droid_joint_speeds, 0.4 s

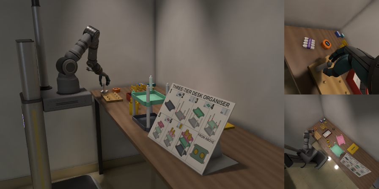R joints -12 42 44 113 82 -41 -70, 394 332 94, 0 0 -100, 96 27 0, 32, tips 13 17 104, 18 62 105, 4 62 105. Torso joints 572. Base. Camera -263 -1694 580, 42 87 -26, 90 -44 -2

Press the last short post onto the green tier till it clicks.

[-0.11, 0.27, -0.14, -0.08, -0.32, -0.03, 0.25, 0.71, 0.000, 0.012, 0.000, 0.000, -0.008, -0.001, 0.000, -0.002, 0.000, 0.000, 0.000, 0.000, 0.000]
